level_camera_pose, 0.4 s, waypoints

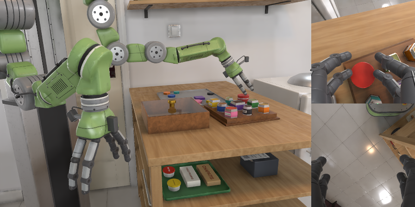R -138 299 520, 0 100 0, 49 0 87, 126, tips 18 -74 147, 18 74 147, -18 74 147, -18 -74 147. L 435 278 1194, 57 82 -8, -15 0 -99, 40, tips 18 28 147, 18 -29 147, -18 -28 147, -18 28 147. Base. Camera 1226, -1 27 96, 100 4 0
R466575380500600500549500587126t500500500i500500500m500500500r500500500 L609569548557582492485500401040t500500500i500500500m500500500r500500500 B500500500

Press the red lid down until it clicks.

R465575380500600500550500587126 L609569549557582491485500401027t500495499i500505499m500505499r500495499
